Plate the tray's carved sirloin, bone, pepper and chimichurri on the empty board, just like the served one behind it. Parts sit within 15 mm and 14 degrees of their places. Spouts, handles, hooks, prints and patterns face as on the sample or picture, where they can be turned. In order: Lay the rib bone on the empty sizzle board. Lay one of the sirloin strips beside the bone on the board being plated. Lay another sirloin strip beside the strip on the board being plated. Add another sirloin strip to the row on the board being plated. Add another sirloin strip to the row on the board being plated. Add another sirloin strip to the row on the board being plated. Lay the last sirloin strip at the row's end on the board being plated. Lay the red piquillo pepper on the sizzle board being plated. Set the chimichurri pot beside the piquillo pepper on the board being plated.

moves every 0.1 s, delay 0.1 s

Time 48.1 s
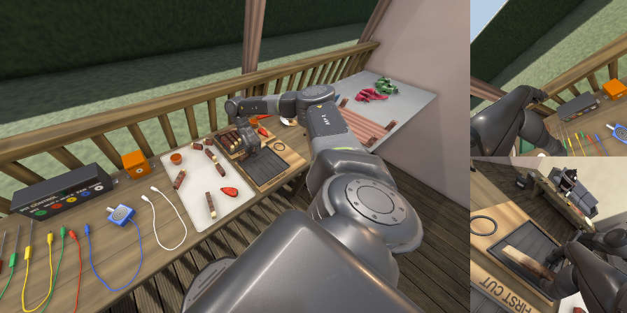C549 R525634376500600499563500422019t515531624i523565625m506565625r490543556l478541551e559557348 L368541295500600500566500425096t515512623i521394624m504394625r487393622l472396602e379544216 E459547

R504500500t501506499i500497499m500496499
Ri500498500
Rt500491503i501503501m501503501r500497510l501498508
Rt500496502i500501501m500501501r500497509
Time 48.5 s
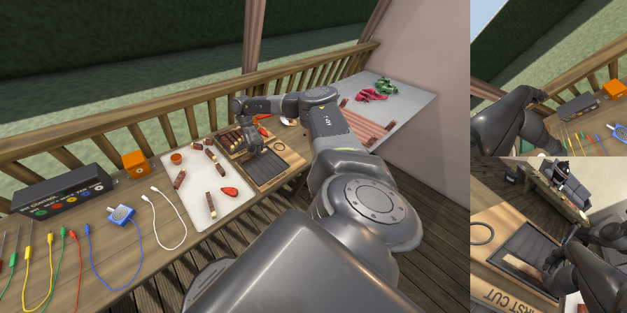C549 R527635377499600499557500418004t516540622i523559624m506559624r490543556l478541551e561557348 L368541295500600500566500425096t515512623i521394624m504394625r487393622l472396602e379544217 E459547

Rt499495502i500502501m500501501r500498508
R498498498500500501500t500495501i500504501m500503501r500500502l500500502
R497498497t499490501i501508501m500508501r500500501l500500501
R496499496499499501500t500489500i501509500m500510500r500500501
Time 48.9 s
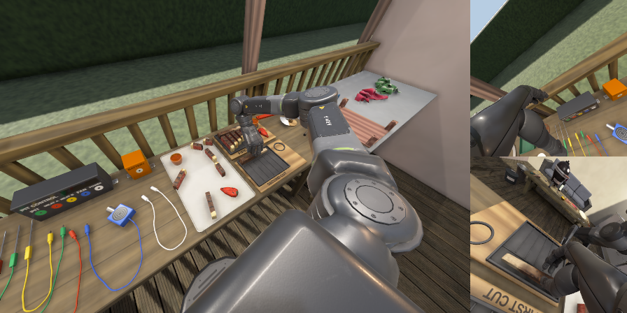C549 R527634377499600499557500418015t515533624i523563625m506562625r490540565l479539559e561557348 L368541295500600500566500425096t515512623i521394624m504394625r487393622l472396602e379544217 E459547

R496499497499499502500m500507500
R497499497
Rt500498500
hold
